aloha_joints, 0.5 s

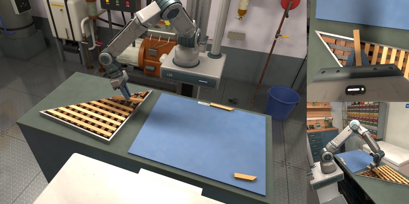R joints 3 46 -44 107 55 69 2, 469 -195 76, 3 42 -91, 98 16 11, 18. Torso joints 513. Base. Camera 1286 243 791, -73 -27 -63, -35 94 0
[0.059, 0.808, -0.761, 1.870, 0.952, 1.197, 0.038, 0.16, 0.513, 0.000, 0.000, 0.000]

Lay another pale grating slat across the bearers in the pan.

[0.122, 0.830, -0.782, 1.912, 1.099, 1.159, 0.101, 0.00, 0.514, 0.000, 0.000, 0.000]
